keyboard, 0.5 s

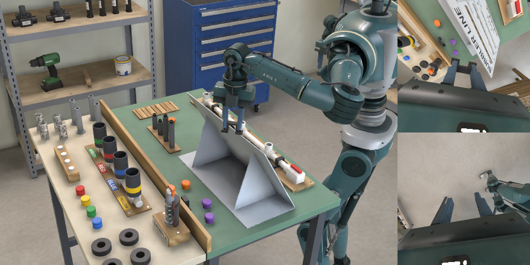R 586 846 1959, 1 100 0, 67 -1 -74, 50. L 103 678 1156, -1 100 -1, 96 1 -27, 30. Base. Camera 997, 0 52 85, 100 -1 0

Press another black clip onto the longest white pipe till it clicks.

L> d26 r1 w111 e36 x29
